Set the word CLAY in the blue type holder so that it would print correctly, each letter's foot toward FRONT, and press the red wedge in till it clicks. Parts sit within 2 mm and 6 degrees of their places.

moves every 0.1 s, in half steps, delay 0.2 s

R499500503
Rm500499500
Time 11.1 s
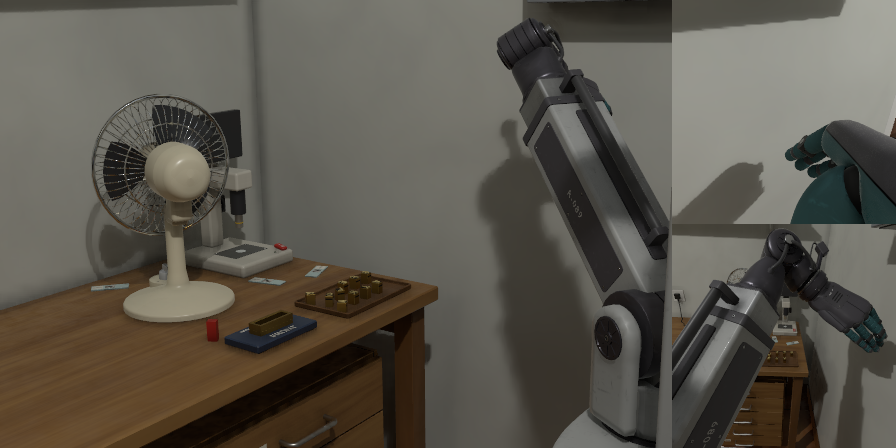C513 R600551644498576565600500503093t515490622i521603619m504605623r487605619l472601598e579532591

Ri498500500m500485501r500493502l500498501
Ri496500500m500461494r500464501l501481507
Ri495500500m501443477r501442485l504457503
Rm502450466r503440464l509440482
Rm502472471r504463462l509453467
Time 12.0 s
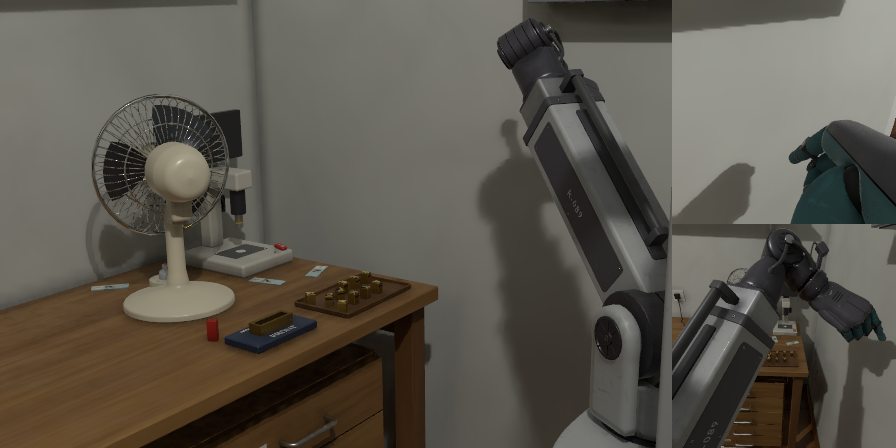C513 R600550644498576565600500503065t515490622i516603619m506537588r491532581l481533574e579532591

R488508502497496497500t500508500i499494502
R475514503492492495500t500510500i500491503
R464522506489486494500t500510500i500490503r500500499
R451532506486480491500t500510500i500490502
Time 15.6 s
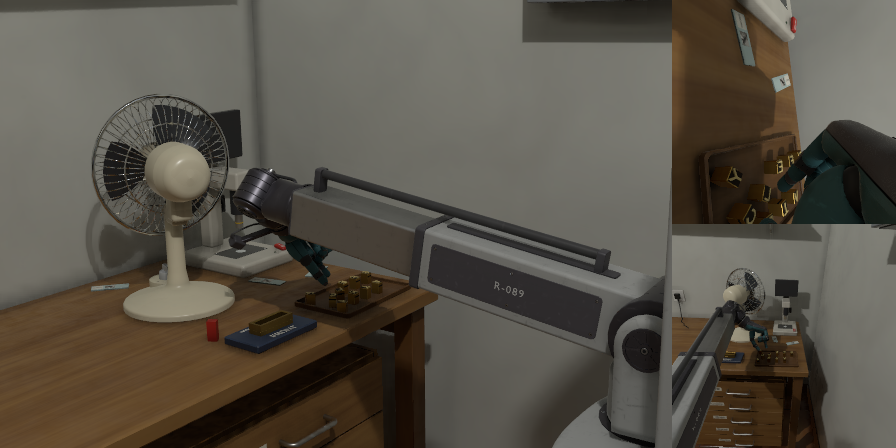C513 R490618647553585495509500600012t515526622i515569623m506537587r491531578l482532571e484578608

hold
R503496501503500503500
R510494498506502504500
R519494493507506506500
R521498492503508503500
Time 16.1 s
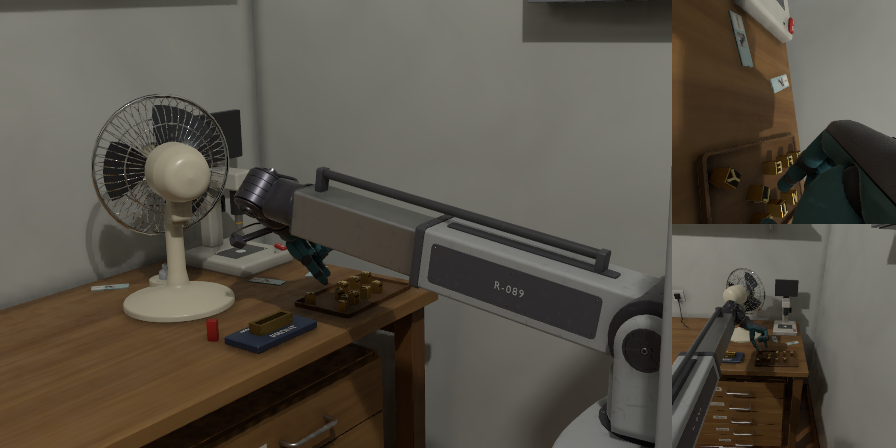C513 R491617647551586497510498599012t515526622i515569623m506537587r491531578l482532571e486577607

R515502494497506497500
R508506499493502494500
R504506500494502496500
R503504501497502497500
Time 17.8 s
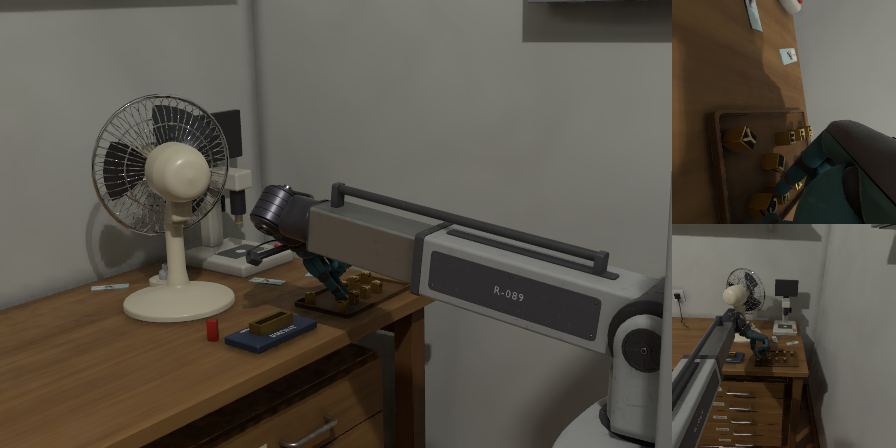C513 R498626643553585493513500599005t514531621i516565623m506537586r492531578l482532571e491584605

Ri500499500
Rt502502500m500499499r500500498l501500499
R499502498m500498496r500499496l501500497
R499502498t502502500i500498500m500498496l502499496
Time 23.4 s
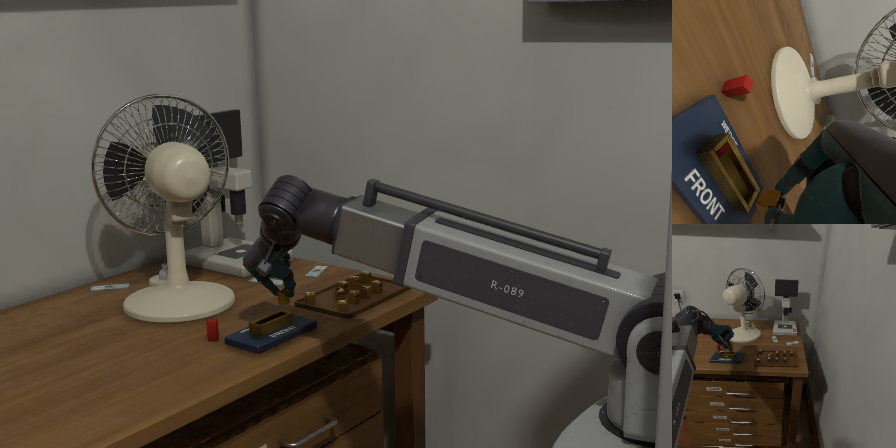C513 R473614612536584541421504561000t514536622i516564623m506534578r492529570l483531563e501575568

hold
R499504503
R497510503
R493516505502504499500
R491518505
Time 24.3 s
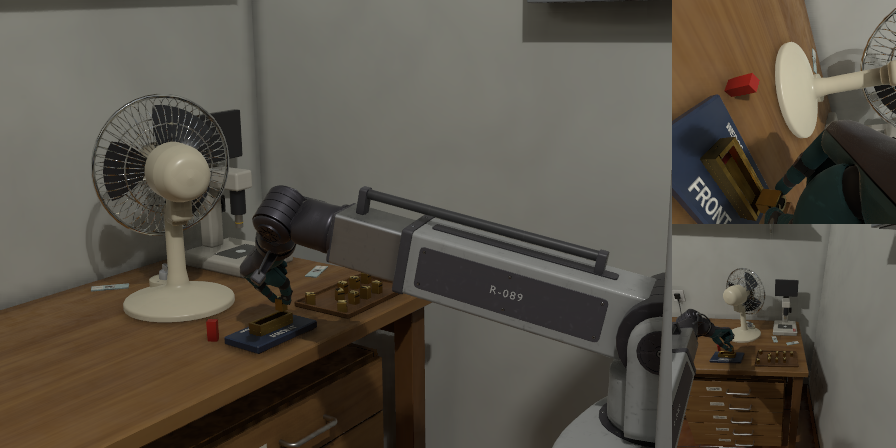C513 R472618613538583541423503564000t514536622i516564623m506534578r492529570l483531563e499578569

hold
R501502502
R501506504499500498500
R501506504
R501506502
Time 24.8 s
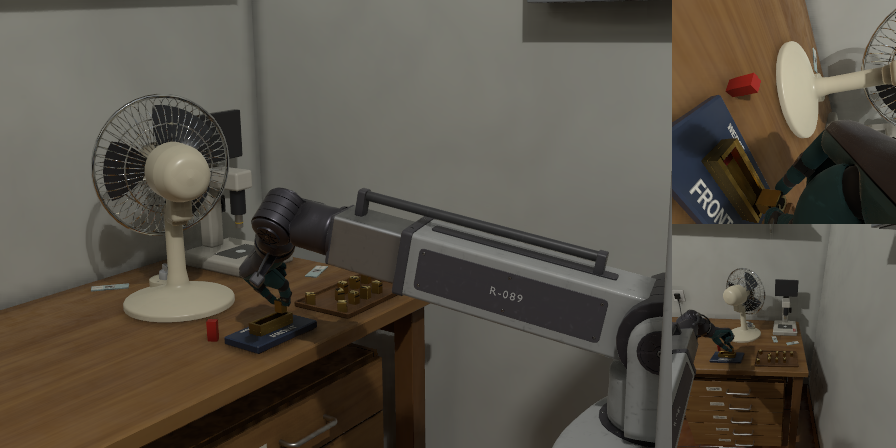C513 R472618614538583541423504564000t514536622i516564623m506534578r492529570l483531563e498579569

R501506502
R499508503
hold
hold
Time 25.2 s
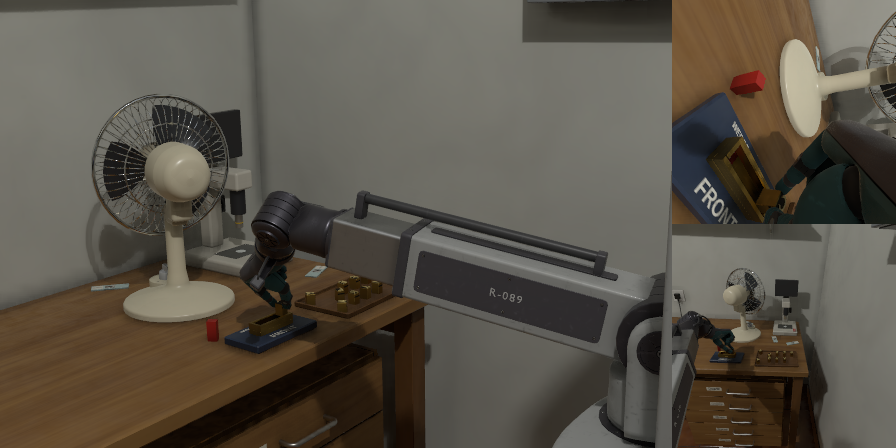C513 R472620614538583541423504564000t514536622i516564623m506534578r492529570l483531563e498580569

hold
R503502503
R503506503
R501508504
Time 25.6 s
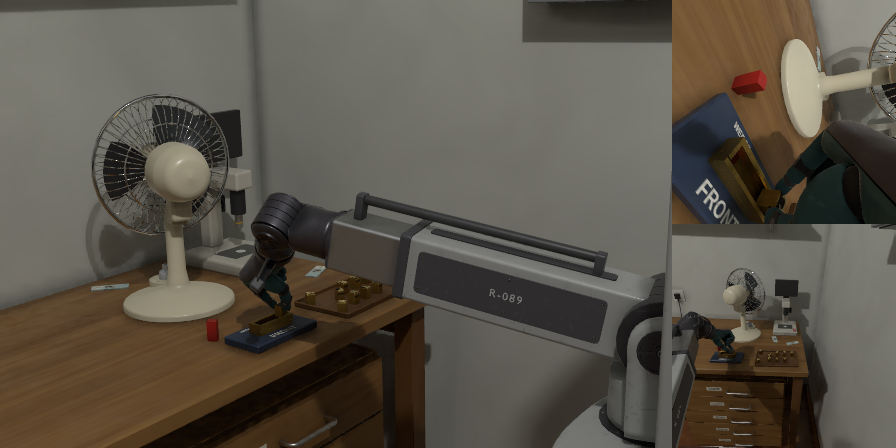C513 R472620614538583541423504564000t514536622i516564623m506534578r492529570l483531563e498580569

R501506502t501503499i501497500
R501504502t500501500i500499500r500500499
Rt500499500i500501500r500499500
Rr499500500
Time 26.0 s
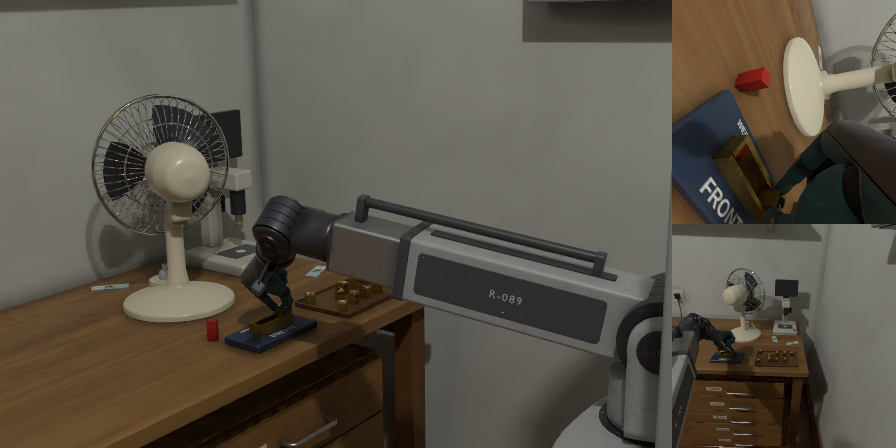C513 R472622614538583541423504564000t514536622i516565623m506534578r492529570l483531563e499581569

Rt500499500i500501500r500500499
Rt500499500i500501500r500500499
Rt500497500i499503500
Rt500496500i499504500
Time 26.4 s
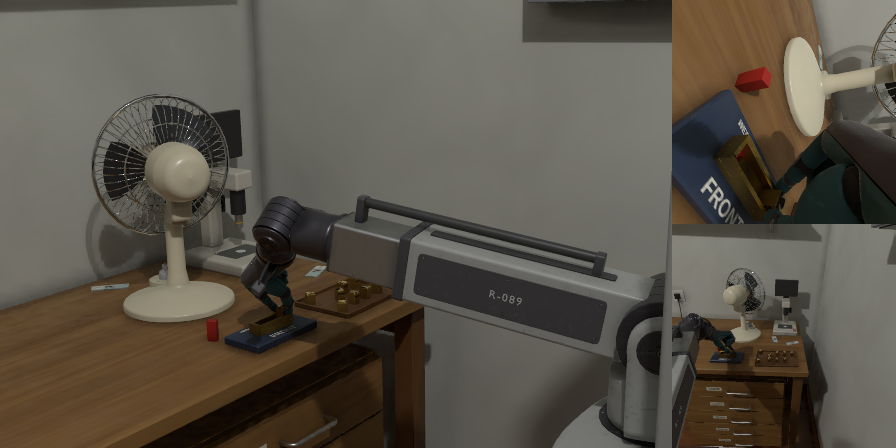C513 R472622614538583541423504564001t514534622i516566623m506534578r492529571l483531563e499581569

Rt501494500i500503500m500501503r500501502l500500502
Ri500501500r499501503
Ri500499500m500501503r499502504l500500502
Rm500501503r499501503l500501502
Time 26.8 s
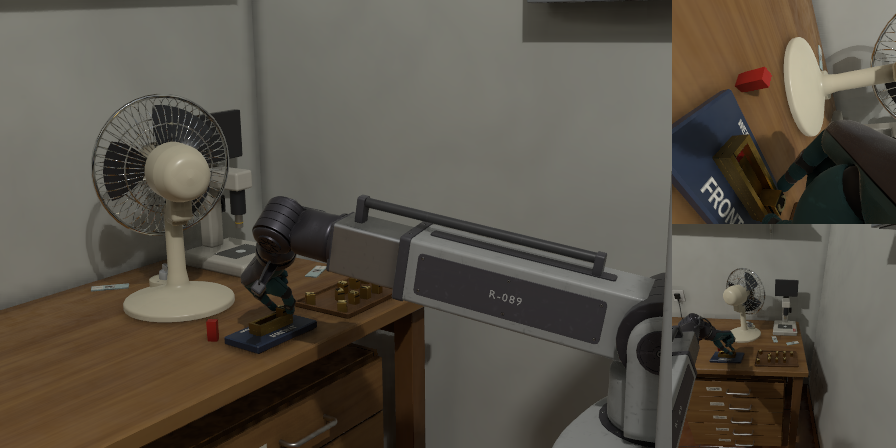C513 R472622614538583541423504564008t514529622i515569623m506535580r492530572l483531564e499581569

Rm500501503r500501503l500501502
Rm500501503l500501502
Rr500500502l500501505
R501498502t501498500i500501500m500500502
R501492502m500500502l500501502
R501482502l500501501
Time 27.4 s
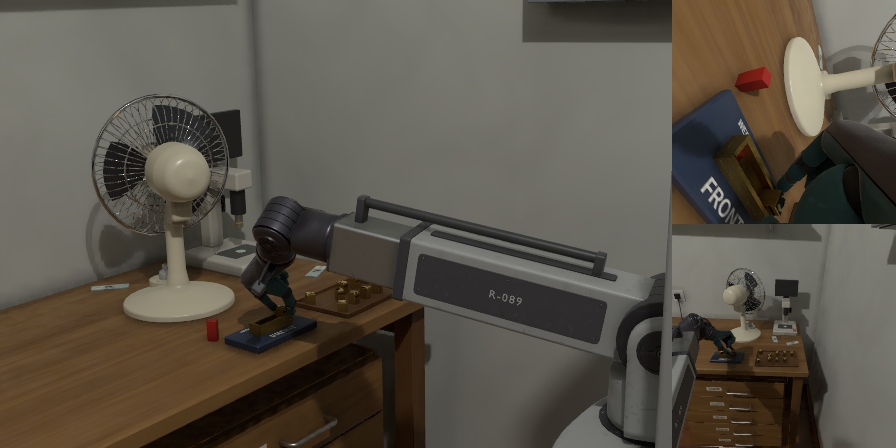C513 R472622614538583541423504564009t514528622i515568623m506536584r491531577l482532569e499581569

R503466507501504504500m500500501
R506454515503506507500m500500501l500500501
R514456525510510513500
R523464536514514520500
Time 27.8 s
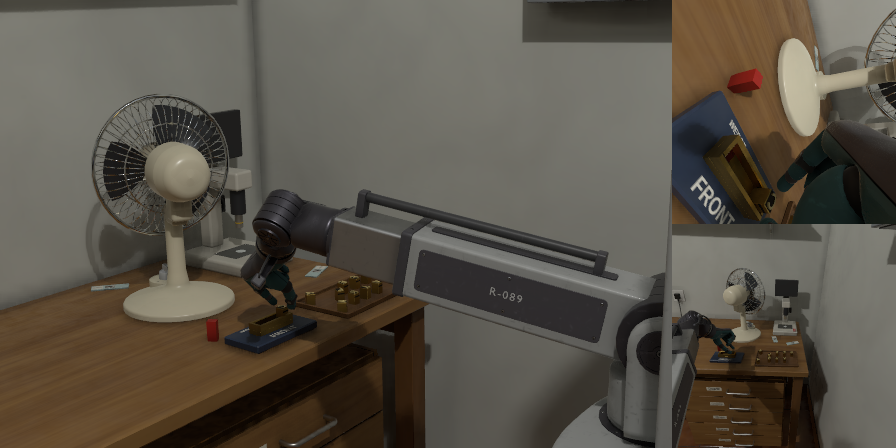C513 R473616615537583541424502565011t515526622i515569623m506536586r491531578l482532570e499576570

R530474549516518524500
R535484557516522524500
R543492567515526522500
R550496575511530517500
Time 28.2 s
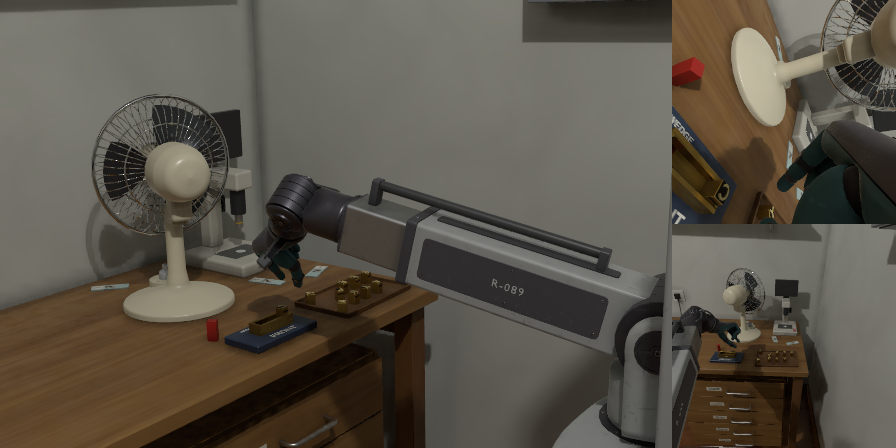C513 R477609623530584545432485572011t515526622i515569623m506536587r491531578l482532570e506575573

R555506582504532509500
R555514582496532501500
R549520571489528494500
R538524554482522486500
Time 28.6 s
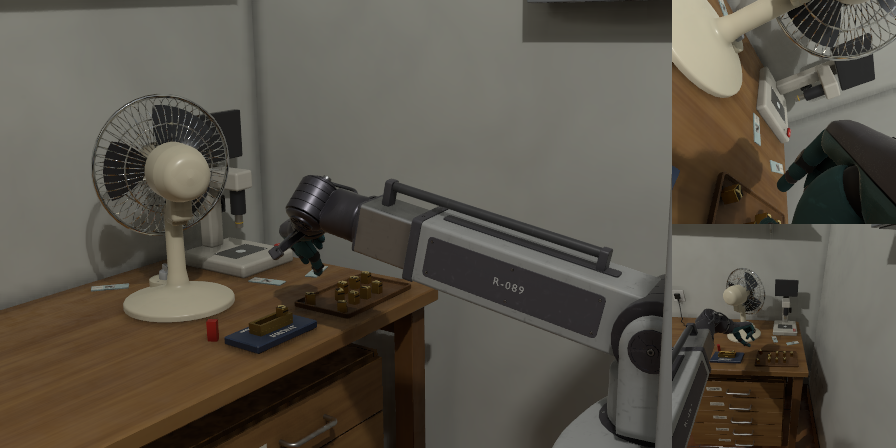C513 R488609639530585543452475584011t515526622i515569623m506536587r491531578l482532570e510577585

R525526537478516483500
R517526528481510484500
R512526519484506487500
R510526515487506490500
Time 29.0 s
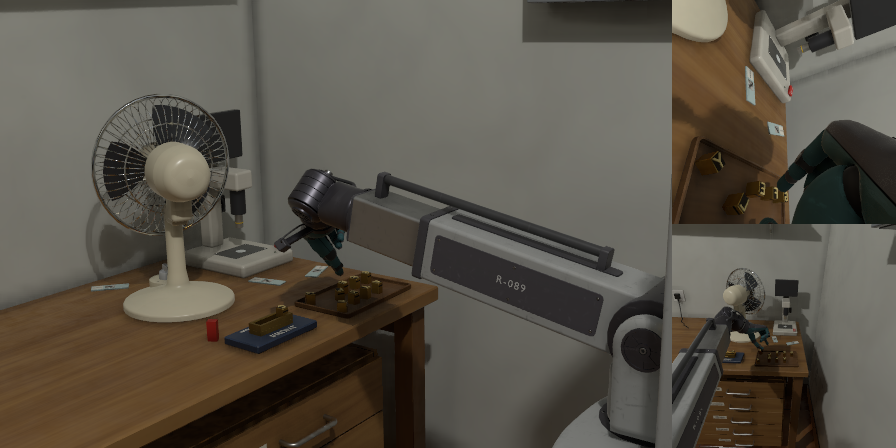C513 R496614648543586527463490592011t515526622i515569623m506536587r491531578l482532570e506577597

R505522509491504493500
R501516504
R501510502
hold
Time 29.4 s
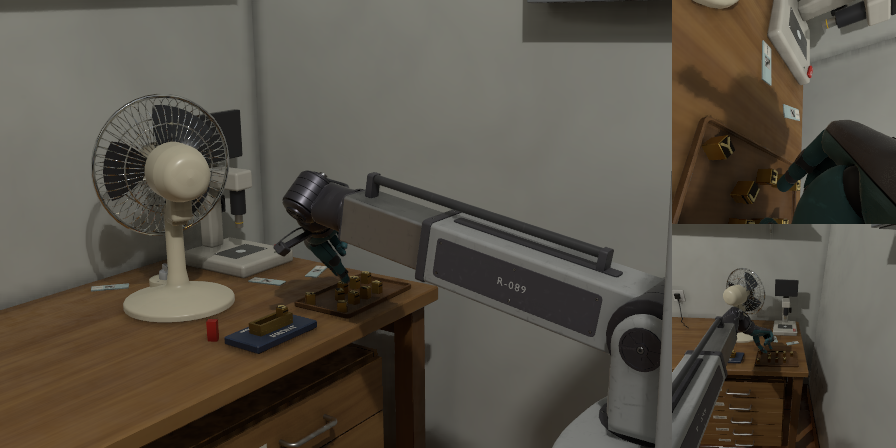C513 R498619650550585518466500594011t515526622i515569623m506536587r491531578l482532570e504580602

hold
hold
R496506506500498500500t500503500i500498500
R492514512500496500500m500500499
R490524513t500505499i500495500m500499496r500499496l501500498
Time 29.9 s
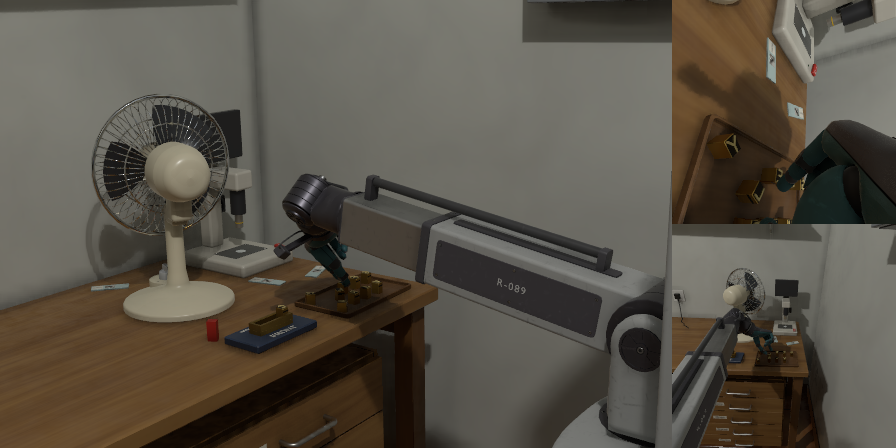C513 R498620650550585518466500594011t515526622i515569623m506536587r491531578l482532570e504580602

R493530509500498500500t500501500i500498500m500501500r500500499l500500501
R496526506500498500500t500503499i501496499m500500501l501500500
R499520503t499500501i500499500r500500501l500500502
R501510502t500501500i500498500
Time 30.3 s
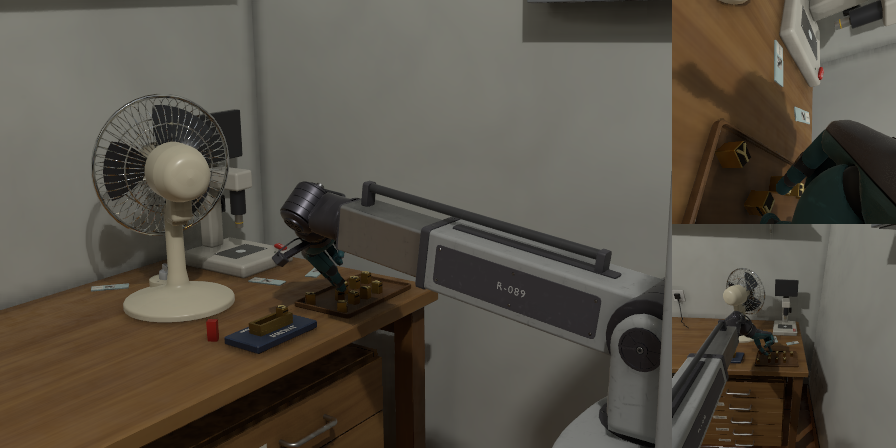C513 R496625652550585519464500593006t515530621i515565623m506536585r491531577l482532569e503585603

R502504499t500503499i500497499m500499497r500499497l501500498
Ri500496499m500498496r500499496l501499497
Rt500500501i500501500m500501501r500501500l500501501
Rt500501500i500503501m500501502r500501501l500501502
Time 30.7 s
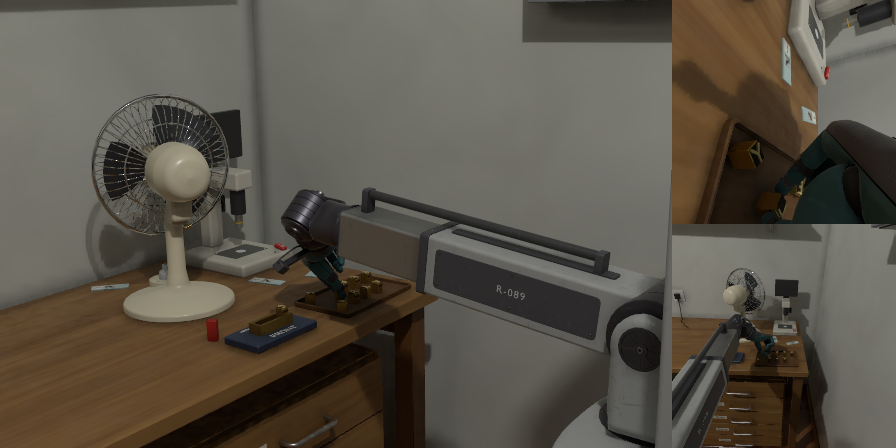C513 R496627652549585519463500593002t515532621i516562622m506535585r492531577l482532569e504586603

Rt500503499i500501500m500500499r500500498l501500500
Rt500504499i500499500m500498496r500499496l501499496
Rm500498496r500499496
Ri500498500m500499496r500499496l501500497
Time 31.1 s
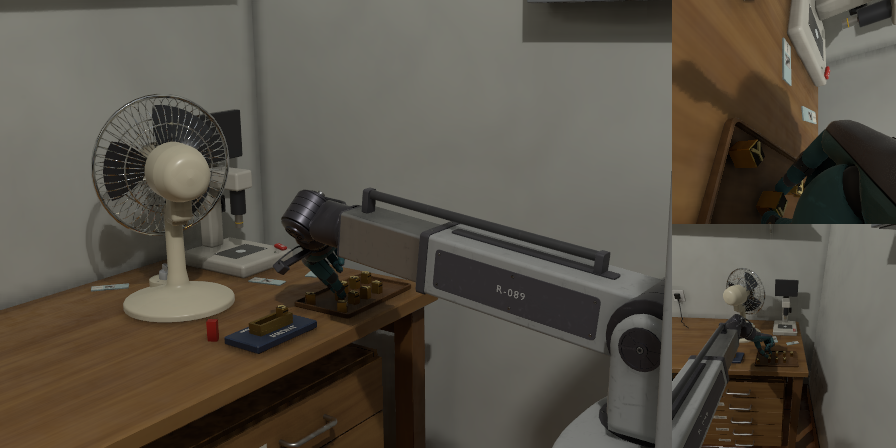C513 R496627652549585519463500593002t515533621i516564622m507535584r492531576l482532568e504586603

Rt500503499i500497499m500499496r500499496l501500498
Rt500504499i500495499r500499496
Rl501500499
R501496502m500500499
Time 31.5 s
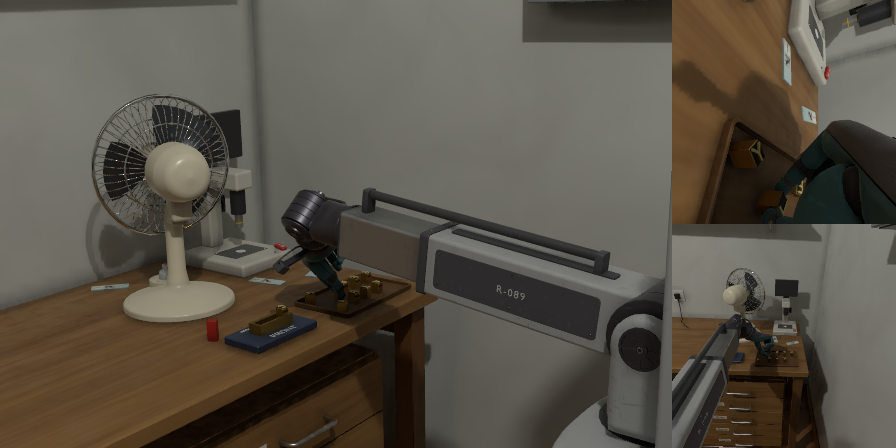C513 R496627652549585519463500593000t515534621i516563622m507534579r492530572l483531564e504586603

R501488502t500504499
R498476501
R498466501
R501466502
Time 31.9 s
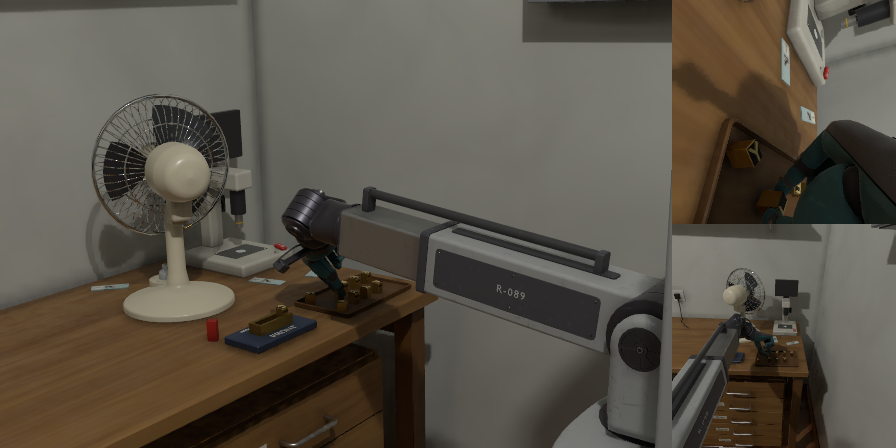C513 R496626652549585519463500593000t515534621i516563622m507533578r492529571l483531563e504584603

R501476502
R501486502
hold
hold
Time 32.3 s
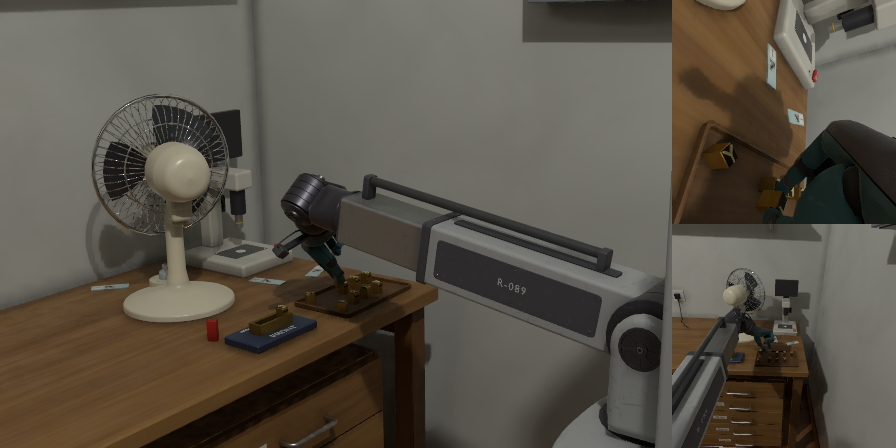C513 R496619652549585519463500593000t515534621i516563622m507533578r492529571l483531563e504579603

hold
R497492499
R497482497503498503500
R495476491509496507500
R490472487513496510500
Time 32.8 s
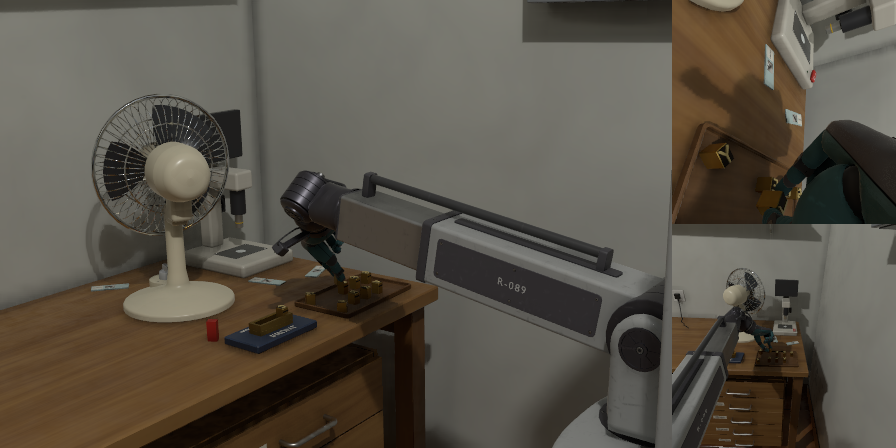C513 R496618652549585520463500593000t515534621i516563622m507533578r492529571l483531563e504578603

R485472478518492514500
R480474469522488517500
R473476457524484518500
R461478444522480517500
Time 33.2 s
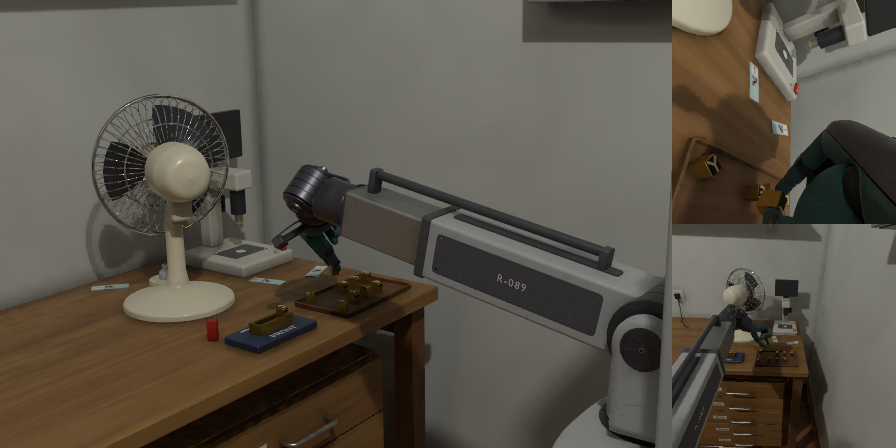C513 R493612649540586531459486590000t515534621i516563622m507533578r492529570l483531563e507577594

R452482431514474509500
R446488420506470500500
R443498415498470490500
R447506420492470486500
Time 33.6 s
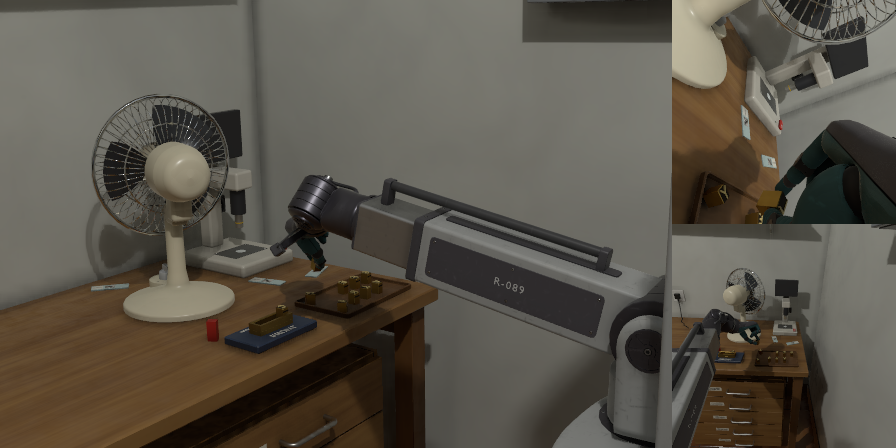C513 R484608636526584548447471580000t515534621i516563622m507533578r492529570l483531563e509578578

R455512427486472482500
R463516437486476480500
R473520453486482480500
R480524465486486482500
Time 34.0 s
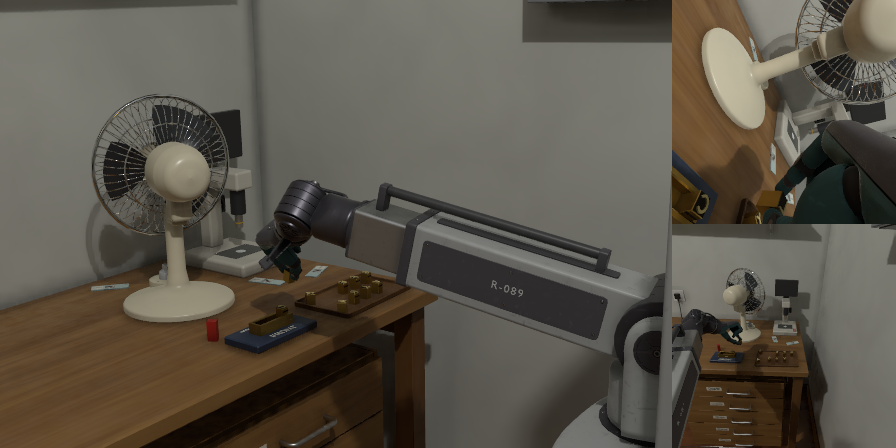C513 R474609620526583549429482568000t515534621i516563622m507533578r492529570l483531563e504576568

R484528474488490485500
R488528481489492489500
R494524490
R499516498
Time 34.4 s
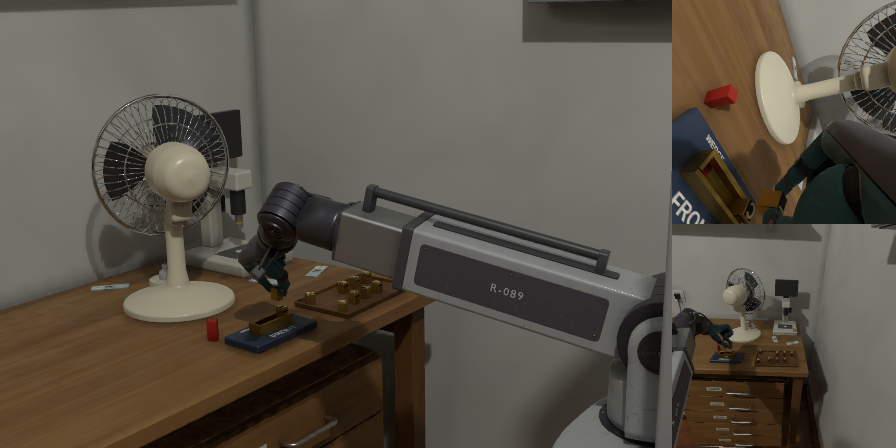C513 R470615612531584545422496562000t515534621i516563622m507533578r492529570l483531563e500577566

R501508502
hold
hold
R501504504
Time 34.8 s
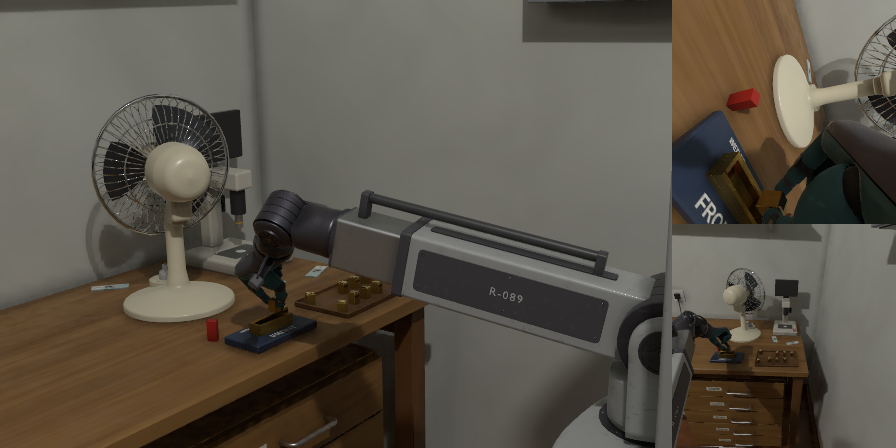C513 R469617611532584543421498561000t515534621i516563622m507533578r492529570l483531563e500579566

R501508504
R501510504
R501508504
R499506503
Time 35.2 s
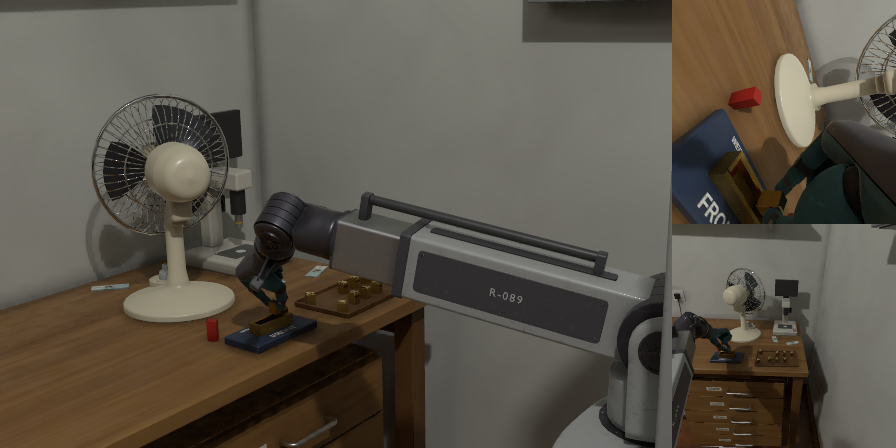C513 R470619611532584543421498561000t515534621i516563622m507533578r492529570l483531563e500580566

R499506503
R501506502
R501508502
hold
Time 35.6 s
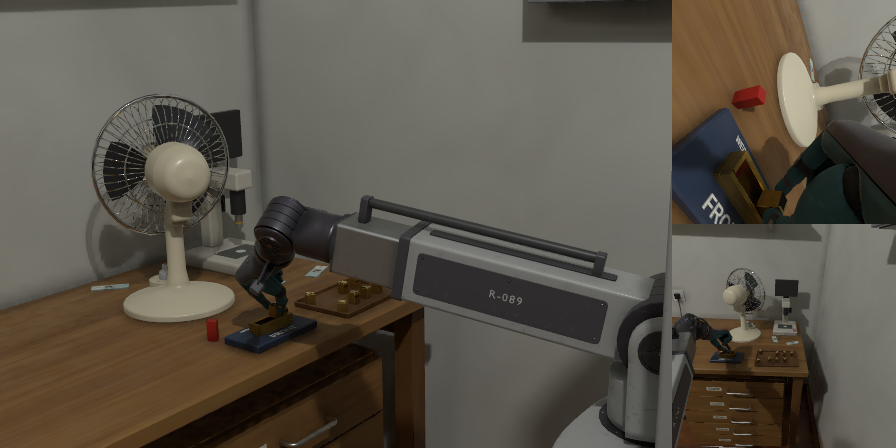C513 R470620612532584543421498561000t515534621i516563622m507533578r492529570l483531563e500581566

hold
hold
R501502504t501505499i500497500
R504506505
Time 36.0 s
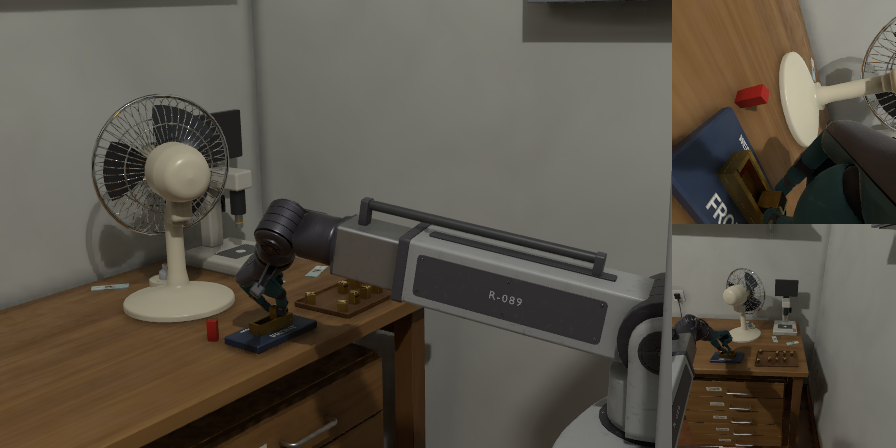C513 R469621612532584543421498561000t515534621i516563622m507533578r492529570l483531563e500582566

R503508503
R501506502t501503499
R499504503t500501500i500499500r500500499
Rt500499500i500501500r500501500l499500500
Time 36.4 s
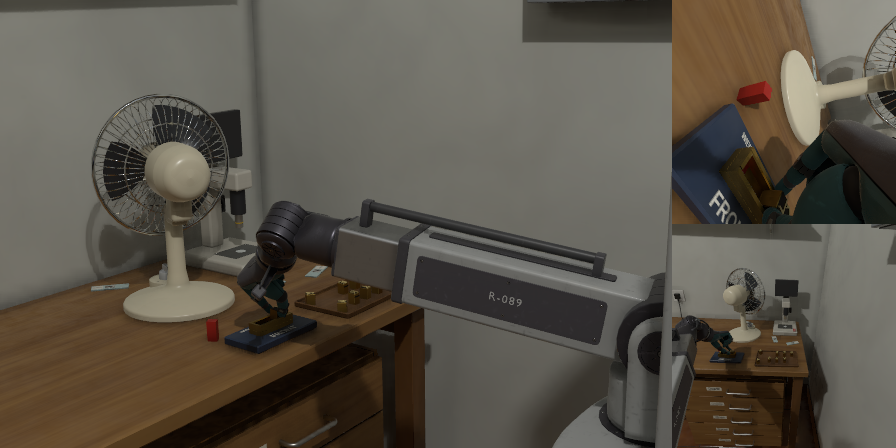C513 R470622612532584543421498561000t515535621i516563622m507533578r492529570l483531563e500583567

Rr499500500l499500500
Rt500499500i500501500r500499500l501500500
Rt500498500i500501500r500499500l501500500
Rt500497500i499503500
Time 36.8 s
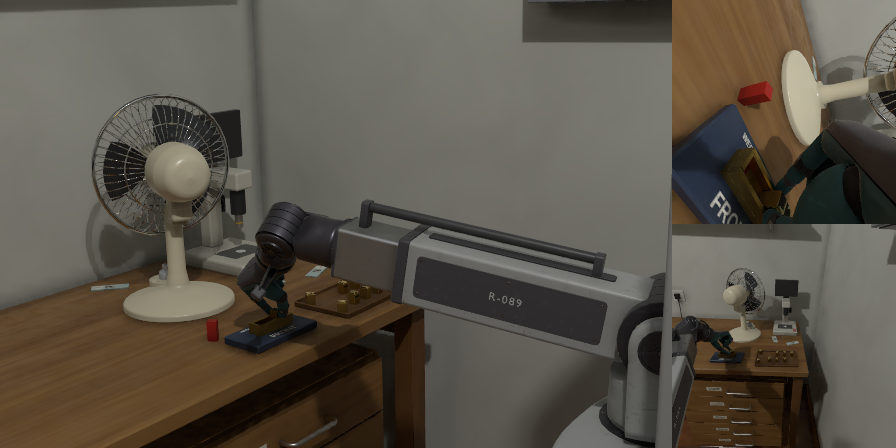C513 R470622612532584543421498561000t515533622i516564622m507533578r492529571l482531563e500583567

Rt500497500
Rt500497500
Rt500499500
Ri500499500
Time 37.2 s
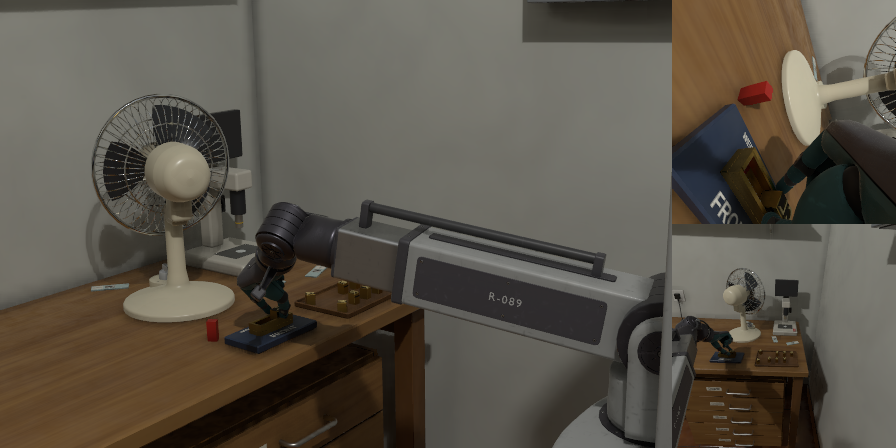C513 R470622612532584543421498561005t515530621i515566623m507534578r492529571l482531563e500583567

Rt500499500m500501503r500501503l500501502
Ri500499500r500502504l500501504
Ri500501500m500501503r500502504l500501504
Rm500501505r500501503l500501505
R501498502t501498500i500502500l500500503
R501492502t501497500i500502500m500501504r499500501l500500502
R501482502r499500501l500500502
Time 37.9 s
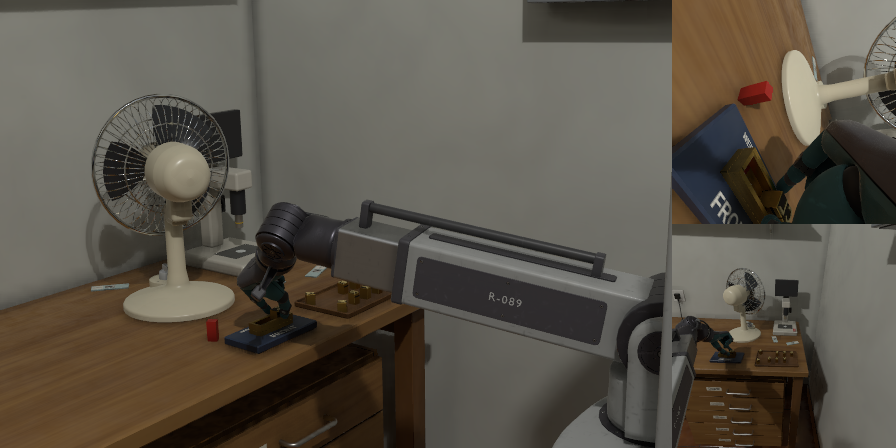C513 R470622612532584543421498561007t515529621i515567623m507535584r492531576l482532568e500583567

R507466506501498502500m500501502
R514452514503494507500
R532454528505484513500
R550466541506476515500
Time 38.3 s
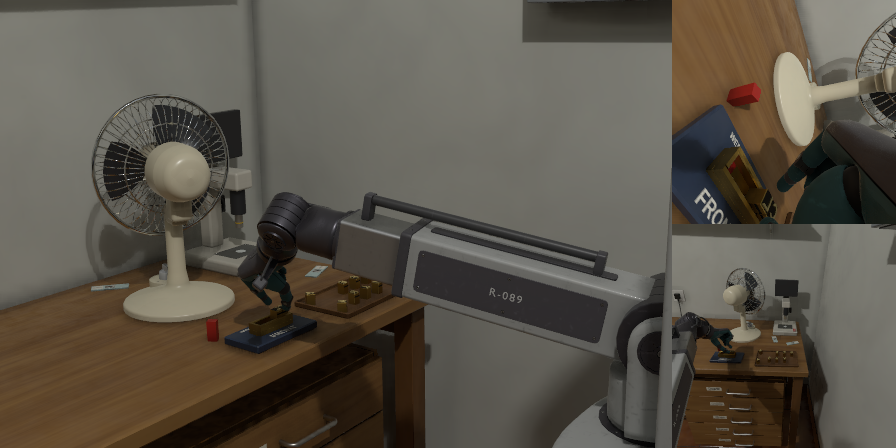C513 R471615613529584545420496560011t515526621i515569623m507536586r491531578l482532570e503578567

R566480554503470514500
R573490560499466509500
R573502560494466500500l500501501
R567512556490468495500
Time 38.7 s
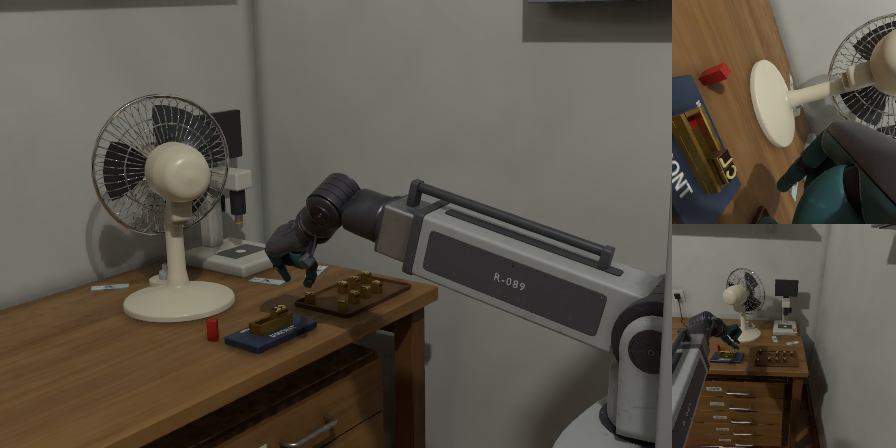C513 R483611623512586550410488542011t515526621i515569623m507536587r491531578l482532570e523576576

R557520542486474492500
R546524529486480491500
R533528519486486491500
R522530513489490494500
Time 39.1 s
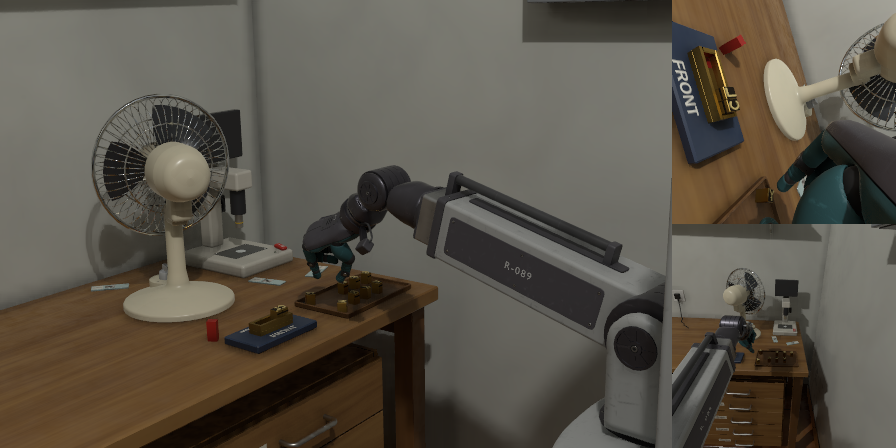C513 R495614632507589545403495524011t515526621i515569623m507536587r491531578l481532570e536576590

R513526506494494496500
R505518502497498497500
R501510502
hold
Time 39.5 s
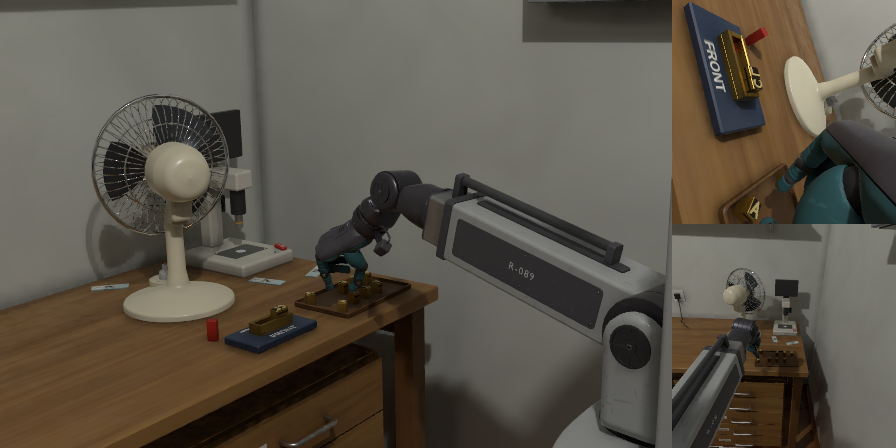C513 R498620633507591540402500519011t515526621i515569623m507536587r491531578l481532570e539578594

hold
hold
R500504504500498500500
R500508504500494500500
R502514506500492500500
